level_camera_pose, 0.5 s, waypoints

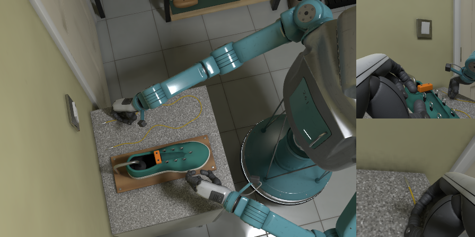R -223 1402 458, -14 94 -31, -91 0 42, 0, tips 17 39 106, 19 51 108, 7 44 68. L 38 1254 246, -39 60 70, 89 45 11, 7, tips 18 -31 107, 18 -62 108, 6 -43 74. Base. Camera 1400, -1 95 32, 100 2 0
R444850364486594469409500542000t500500500i500500500m500500500 L509814312461560570589545511007t500500500i500500500m500500500 B500500500

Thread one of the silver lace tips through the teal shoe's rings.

R444852364486594469409500542000t501506498i501495498m500500497
